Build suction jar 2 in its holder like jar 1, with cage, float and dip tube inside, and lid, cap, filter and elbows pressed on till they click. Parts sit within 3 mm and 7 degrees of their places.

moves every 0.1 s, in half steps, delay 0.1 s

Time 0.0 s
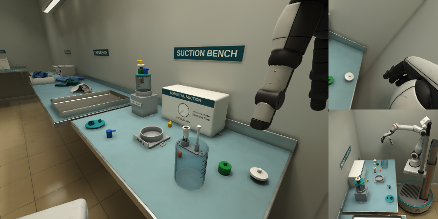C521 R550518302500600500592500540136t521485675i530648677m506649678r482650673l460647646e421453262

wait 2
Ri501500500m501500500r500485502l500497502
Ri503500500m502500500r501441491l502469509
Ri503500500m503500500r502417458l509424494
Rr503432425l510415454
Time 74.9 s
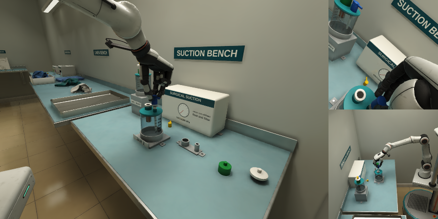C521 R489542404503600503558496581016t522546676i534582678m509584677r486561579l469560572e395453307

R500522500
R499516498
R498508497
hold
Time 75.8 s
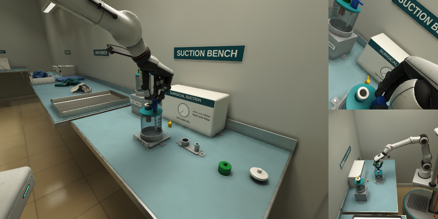C521 R489547404502600505559495580016t522546676i534582678m509584677r486561579l469560572e396454308

R499526498t505541483i496479491m499483492
R499526498i496478491m499482492
R499528498i496478491
R498532497
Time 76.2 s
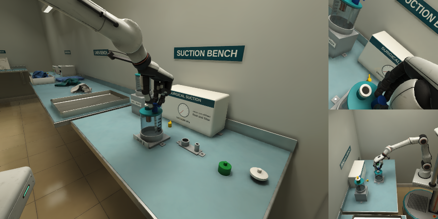C521 R489551405502600505559495580014t522548676i535581678m509584677r485561580l469559573e397454309

R498542497
R499550498
R497548499
hold
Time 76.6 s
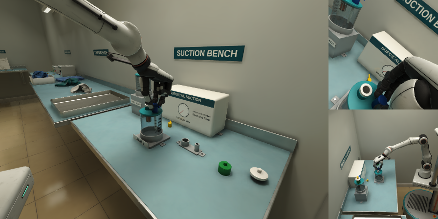C521 R489552405503600506559493580013t521547676i535580677m509584676r485561580l469559573e398454309

hold
R498534497
R498524497
R498514497
R496506498
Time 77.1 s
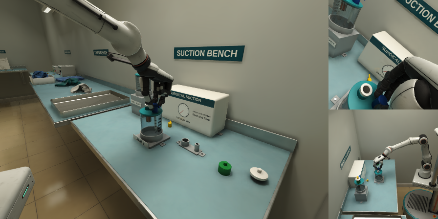C521 R489552405503600506559494581013t521547676i535580677m509584676r485561580l469559573e398454309

hold
R498506497
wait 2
Rt502521493i497490496m500491496l500501500
Rt500501500i500499500m500499500l500500501
Rt500499500i500501500m500501500l500499500
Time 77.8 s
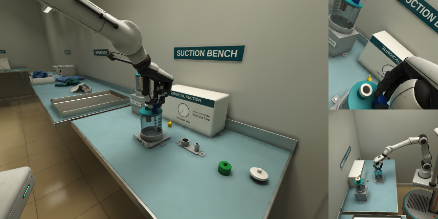C521 R489552405502600505559494580014t521547676i535581678m509585677r485561580l469560573e397454309

Rt500499500i500501500m500501500l501499500
Rt500499500i500502500m500502500l501500500
Rt500498500i500502500m500502500
Rt501492500i500512500m500509501r501497504l501499502
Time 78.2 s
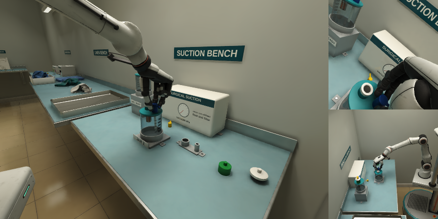C521 R489553404502600505559495580019t520545676i536583678m509587677r485561580l469559573e398454309

Rt501487500i498518500m500517501r501496505l502496505
R499498498t501488500i498516500r500498509l500499506
Rt500493500m500506500r500499507l500499504
Rr500500504l501500502
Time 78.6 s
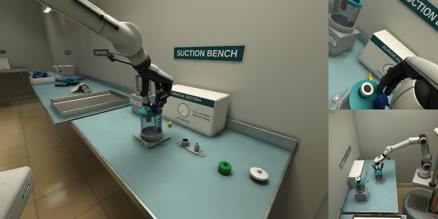C521 R489553404501600505559495580049t521532676i534601678m509604678r486557587l469557578e398454309

Rr500500503l501500502
R499482498r500500503l501500502
R499456498r500500503l500500502
R521452480500502500500r500500502l500500502
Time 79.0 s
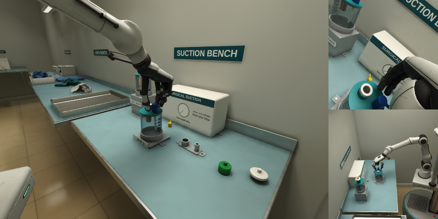C521 R489550405502600505559495580051t521530677i534603678m509603678r486557592l470556581e397454309

R557476452500504500500l500500503
R584508431498506501500
R594528424498508501500
R592538425500508500500l501499501
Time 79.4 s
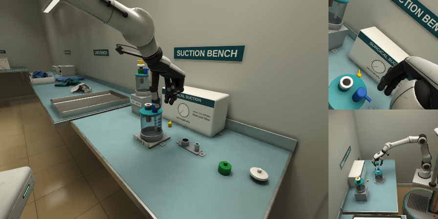C521 R502548394501600504562496579051t521530677i534603678m509603678r486557593l469556584e400455308

R591542426499508498500
R590544425499508498500
R589546428499506498500
R589546428499506498500
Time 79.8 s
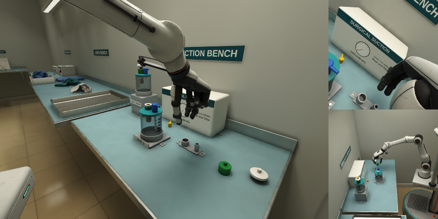C521 R522557379501600504566496575051t521530677i534603678m509603678r486557593l470555585e412458309

R587548429498508497500
R587548429498508497500
R586548430498508497500
R578544437499508498500
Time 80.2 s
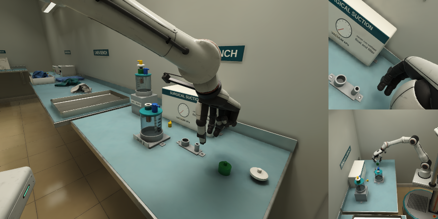C521 R541568363501600503569497572051t521530677i534603678m509603678r486557593l470555585e426465308

R561536450
R539522468500504496500
R515508486
hold
